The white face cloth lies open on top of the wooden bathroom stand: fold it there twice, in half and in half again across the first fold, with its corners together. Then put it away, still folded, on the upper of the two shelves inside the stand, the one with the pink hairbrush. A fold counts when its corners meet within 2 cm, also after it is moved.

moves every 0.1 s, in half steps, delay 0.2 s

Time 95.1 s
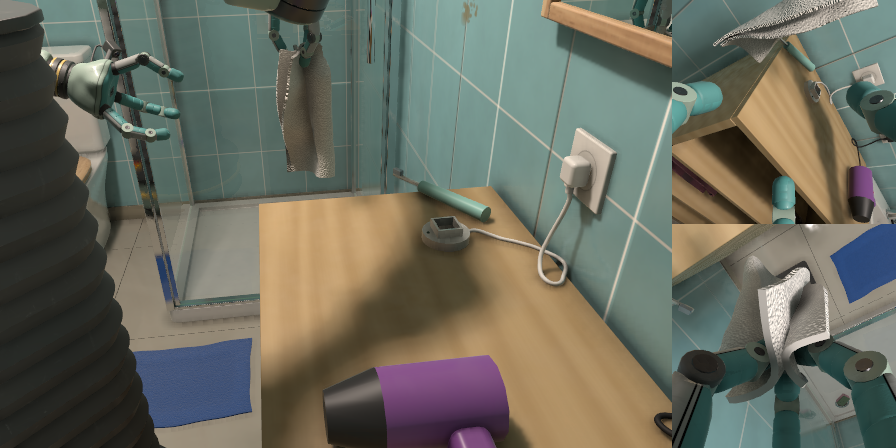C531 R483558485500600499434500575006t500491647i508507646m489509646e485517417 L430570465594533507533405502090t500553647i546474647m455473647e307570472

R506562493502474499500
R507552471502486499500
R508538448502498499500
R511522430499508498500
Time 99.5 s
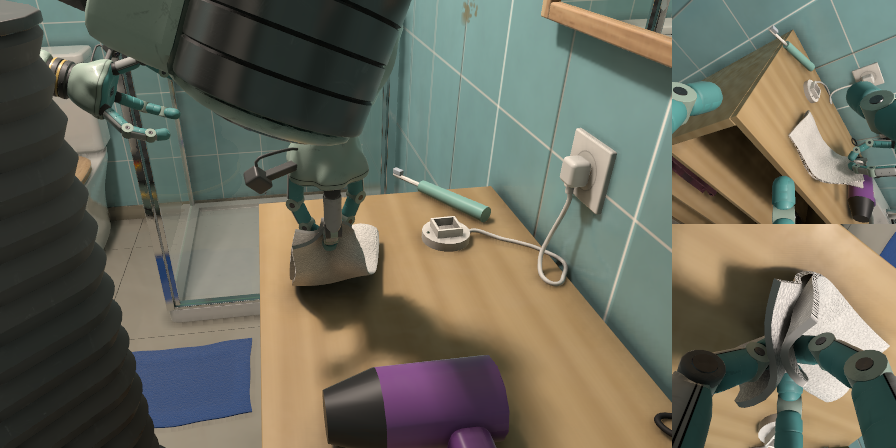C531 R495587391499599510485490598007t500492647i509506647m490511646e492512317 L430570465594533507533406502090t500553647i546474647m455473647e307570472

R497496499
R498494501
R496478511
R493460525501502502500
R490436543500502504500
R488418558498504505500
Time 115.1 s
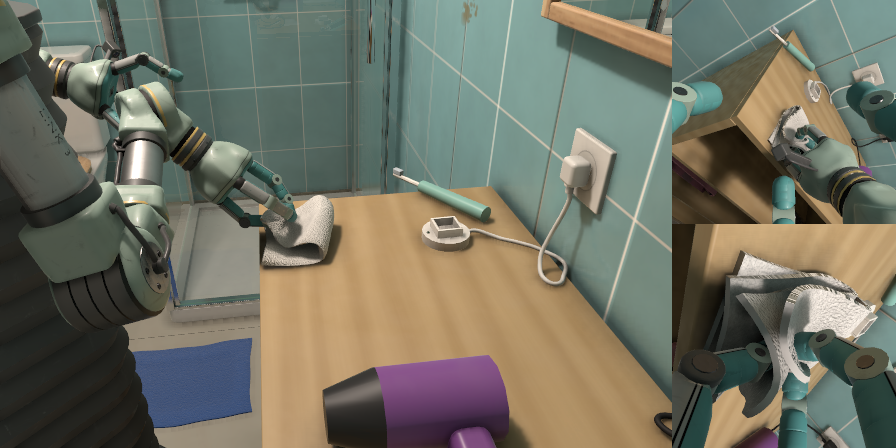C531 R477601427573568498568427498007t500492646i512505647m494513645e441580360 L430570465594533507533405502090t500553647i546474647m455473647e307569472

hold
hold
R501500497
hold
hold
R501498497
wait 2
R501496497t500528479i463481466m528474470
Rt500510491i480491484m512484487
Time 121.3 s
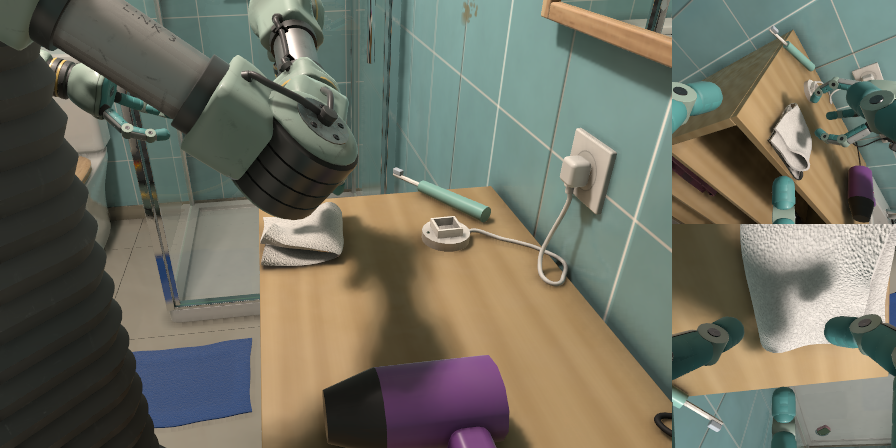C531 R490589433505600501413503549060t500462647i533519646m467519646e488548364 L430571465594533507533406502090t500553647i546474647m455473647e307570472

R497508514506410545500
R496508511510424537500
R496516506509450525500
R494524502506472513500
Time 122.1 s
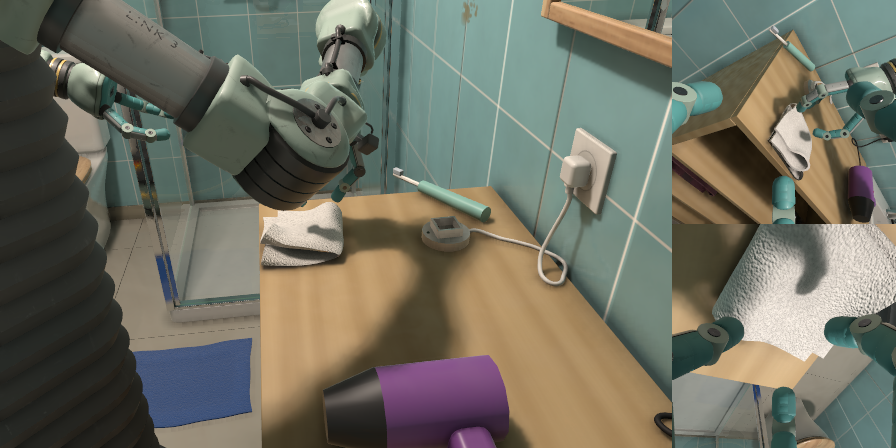C531 R488595435474597497404474489060t500462647i533519646m467519646e485551370 L430571465594533507533406502090t500553647i546474647m455473647e307570472

R482522493
R483516492
R487510495e487514499
R491504495e490510502
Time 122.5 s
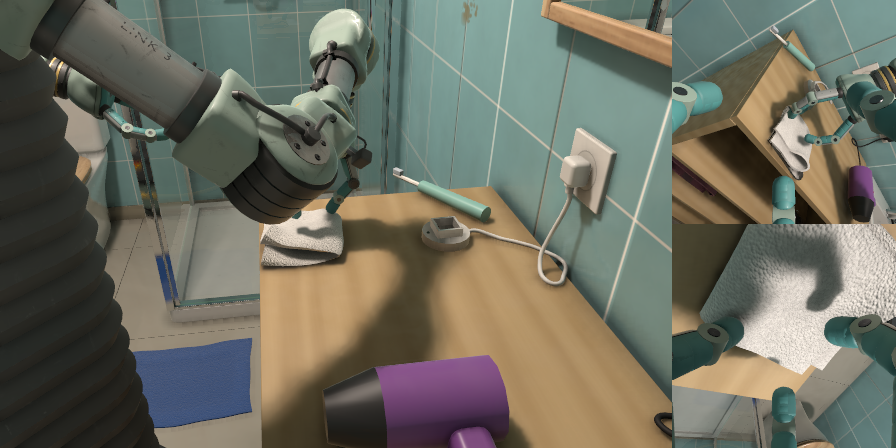C531 R485599434474597497404474489060t500462647i533519646m467519646e483554369 L430571465594533507533406502090t500553647i546474647m455473647e307569472

R495500498
hold
hold
hold
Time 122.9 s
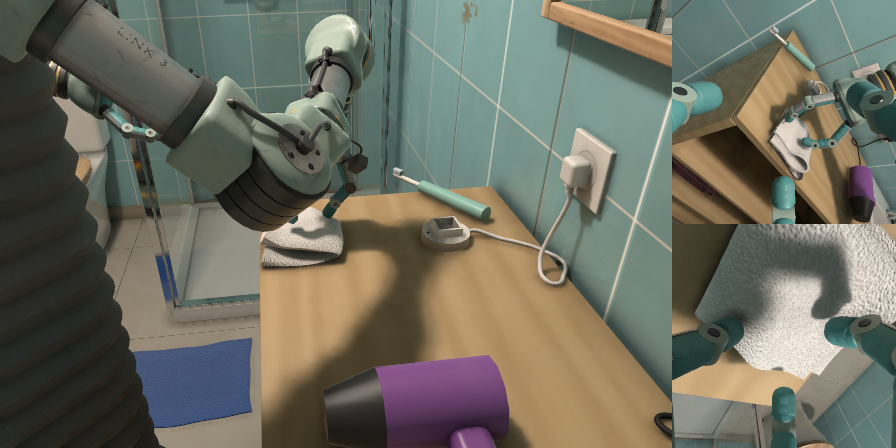C531 R484600434475597497404474489060t500462647i533519646m467519646e482555369 L430571465594533507533406502090t500553647i546474647m455473647e307569472

hold
hold
R496496500
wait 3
R497492499
R495488498
R495480498
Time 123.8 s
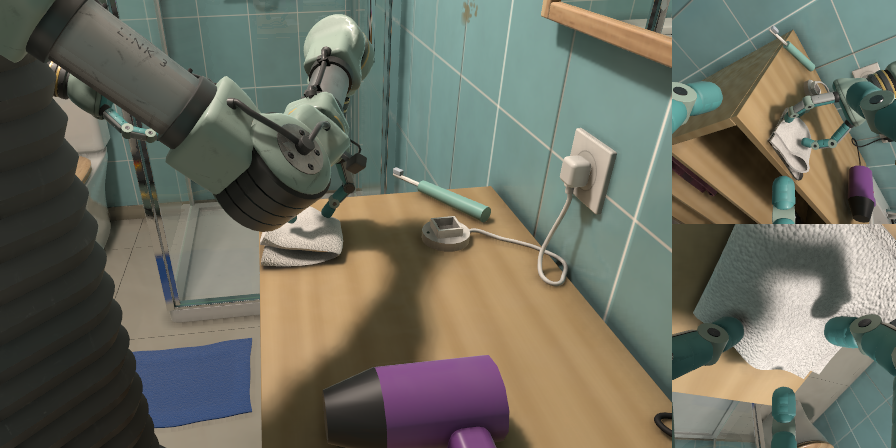C531 R484600434475597497404474489060t500462647i533519646m467519646e482555369 L430571465594533507533406502090t500553647i546474647m455473647e307569472

R493474499
R493466499
R490462498
R488464498
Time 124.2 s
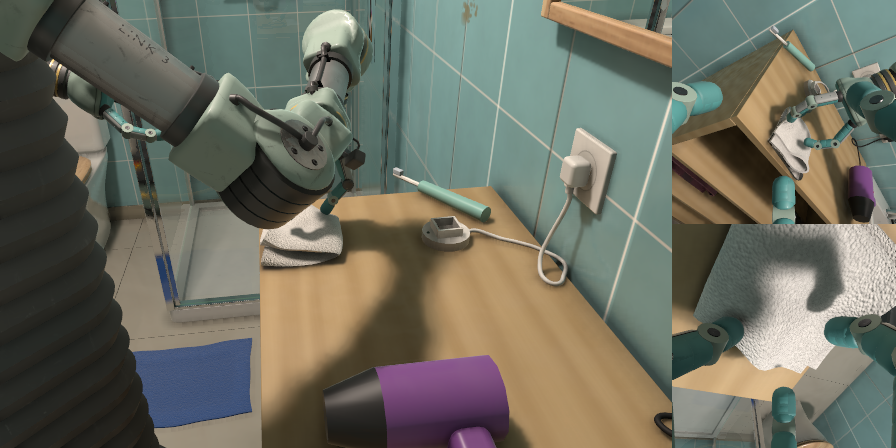C531 R483598434475597497404474489060t500462647i533519646m467519646e484553368 L430571465594533507533406502090t500553647i546474647m455473647e307569472

R488468497
hold
R495486498
hold
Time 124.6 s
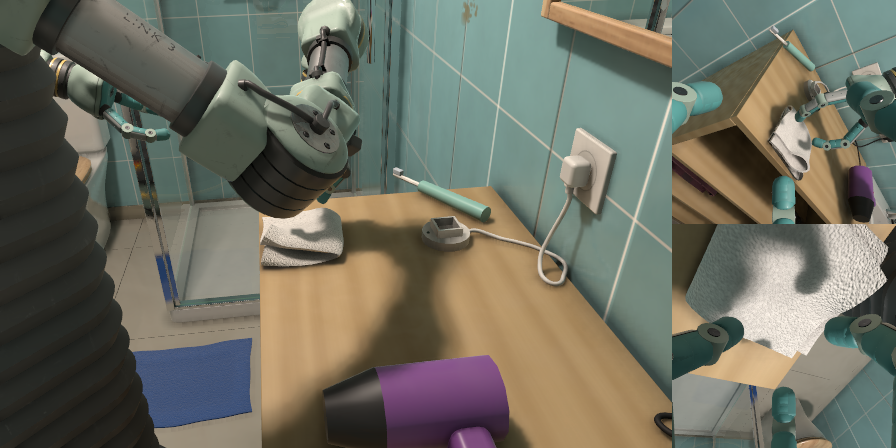C531 R482593434475597497404475489060t500462647i533519646m467519646e486550367 L430571465594533507533406502090t500553647i546474647m455473647e307569472

hold
hold
R493500505504500483500
R491506510507500466500e477528503
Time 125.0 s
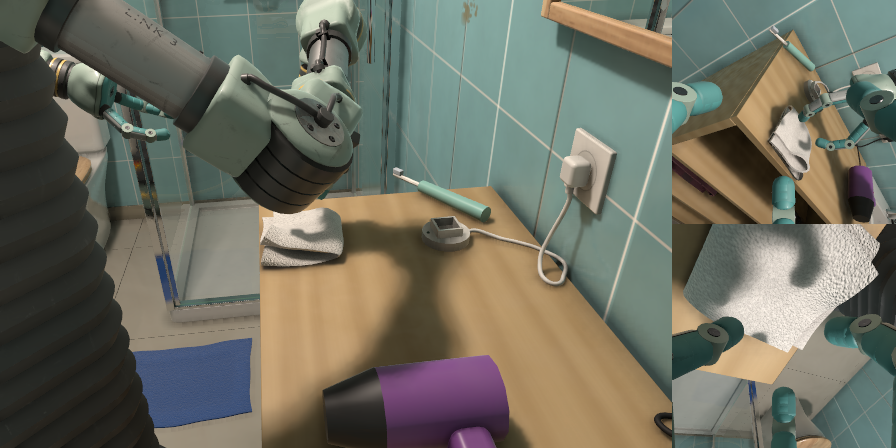C531 R482592434475597497404474489060t500462647i533519646m467519646e487549367 L430571465594533507533406502090t500553647i546474647m455473647e307569472

R486512517504500448500e479524516
R483516521493500440500e494502537
R482518523477498438500e518466573
R483522525463498444500e528438605
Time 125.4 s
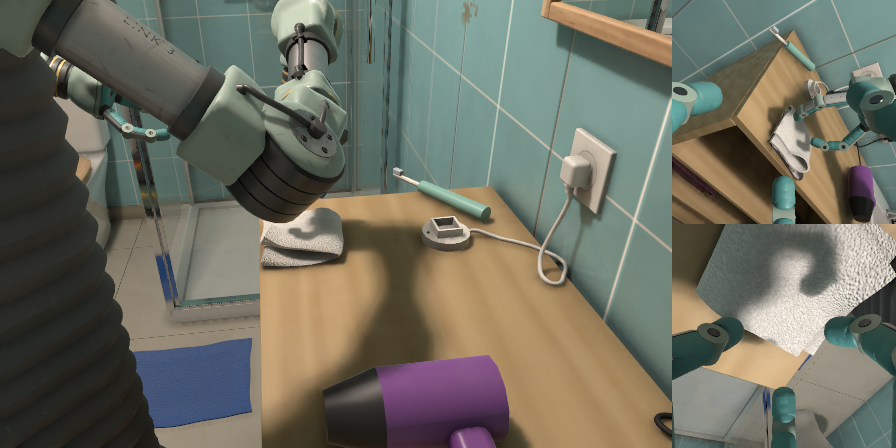C531 R481594436496600498401495489060t500462647i533519646m467519646e484552369 L430571465594533507533406502090t500553647i546474647m455473647e307570472

R485528520453500457500e527424628
R488528514450502469500e516424628
R494524501462502482500e507444593
R498518490476502491500e504466550
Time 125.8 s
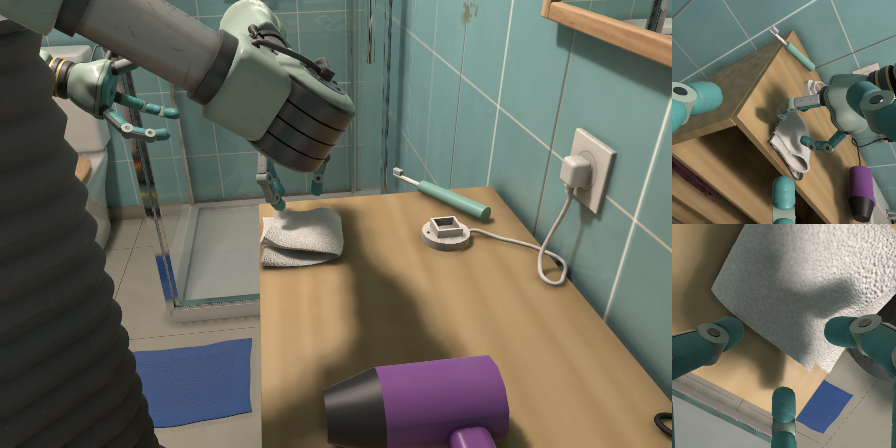C531 R479598439521595477403518487060t500462647i533519646m467519646e489542386 L430571465594533507533406502090t500553647i546474647m455473647e307569472

R498510481e506480515
R497504477e508488499
R494500476
R493498479
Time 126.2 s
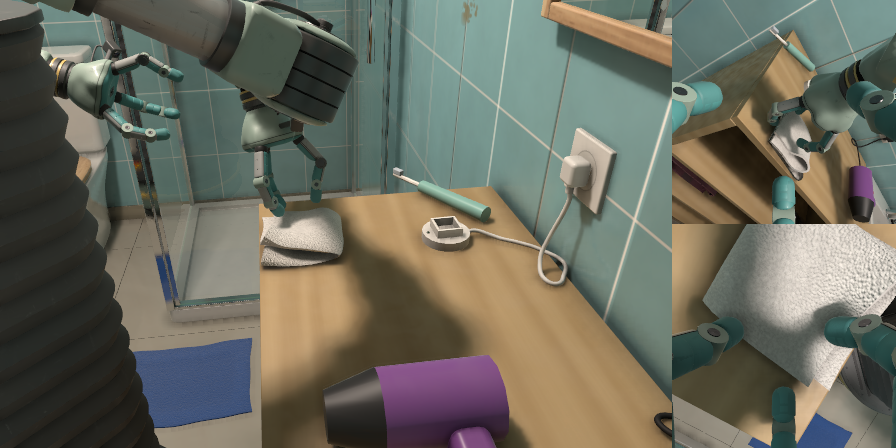C531 R479601437524591467403521485060t500462647i533519646m467519646e490537391 L430570465594533507533405502090t500553647i546474647m455473647e307570472

R494498481
R495496485
R495496489
hold
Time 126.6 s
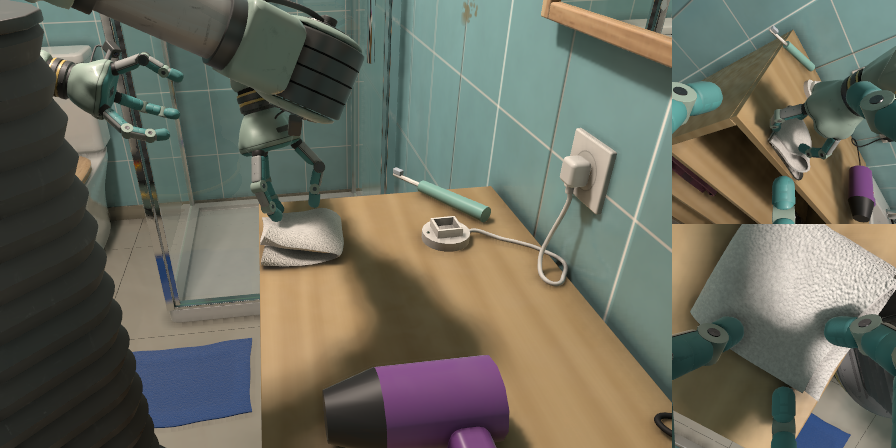C531 R478601434524591467403521485060t500462647i533519646m467519646e491536389 L430571465594533507533405502090t500553647i546474647m455473647e307570472

R496494502
R496488511503500501500
R493478514515498500500
R488468514529496503500
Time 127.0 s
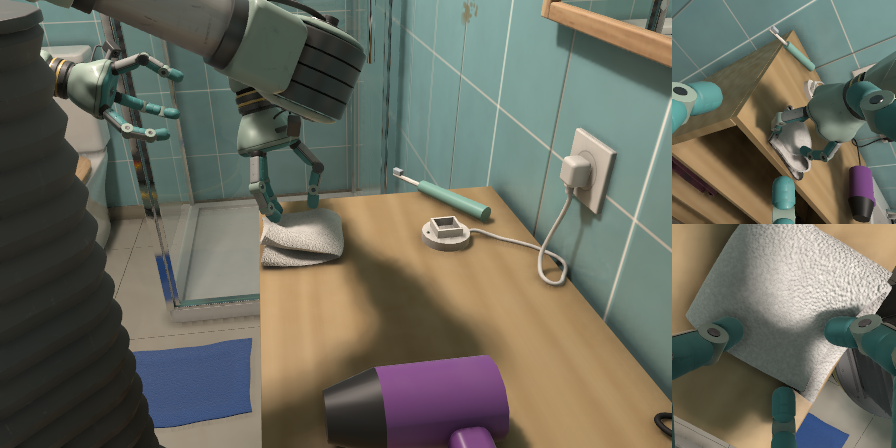C531 R478600435524592468403520485060t500462647i533519646m467519646e491536389 L430571465594533507533406502090t500553647i546474647m455473647e307570472

R488462507540496507500
R487460501542496512500
R492464497537498515500
R494470496526498515500
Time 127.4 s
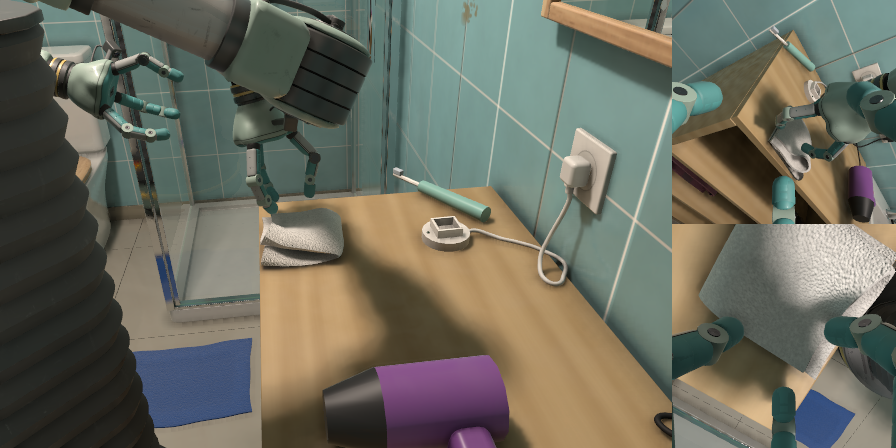C531 R476596437522596484403520487060t500462647i533519646m467519646e493537382 L430571465594533507533405502090t500553647i546474647m455473647e307570472

R497480497516500511500
hold
R497494499503500503500
hold
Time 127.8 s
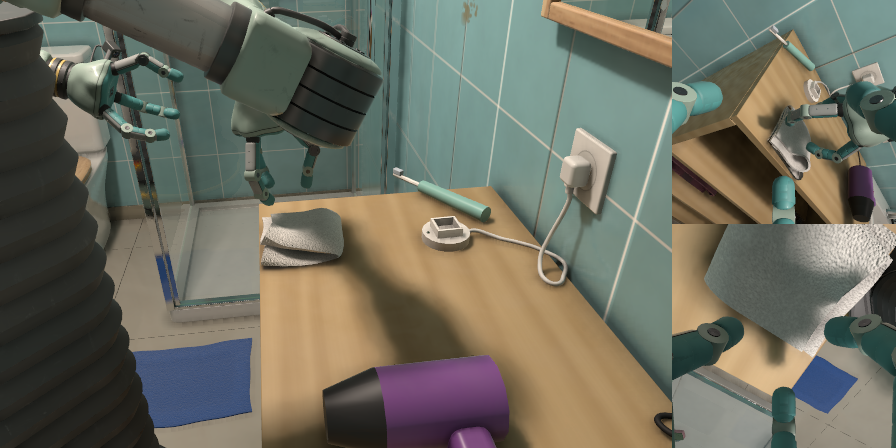C531 R476592437516599495402515489060t500462647i533519646m467519646e494537375 L430571465594533507533406502090t500553647i546474647m455473647e307569472

hold
hold
R491506493500504496500t500496500i504502500m496502500
R482516488502508490500t500490500i508505500m491505500
R471526484503510486500
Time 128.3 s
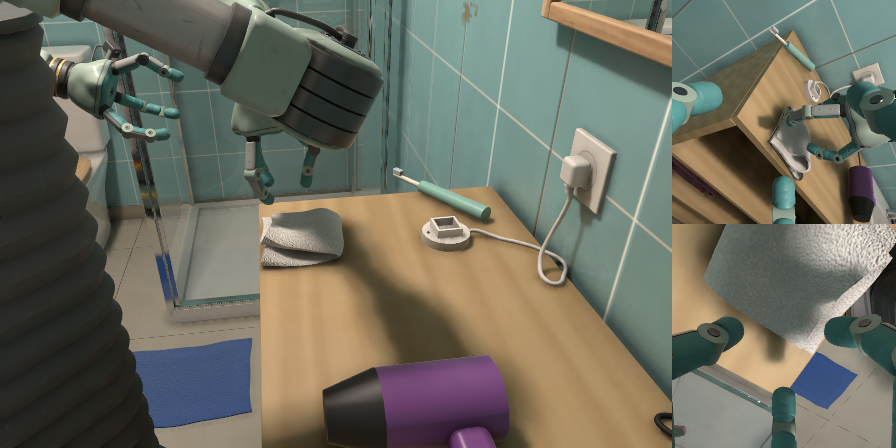C531 R476592437515599496402515489060t500462647i533519646m467519646e494537375 L430570465594533507533406502090t500553647i546474647m455473647e307569472

R468530481504512485500
R465532480506512484500
R467534479508514483500e477536497
R470534480508512483500
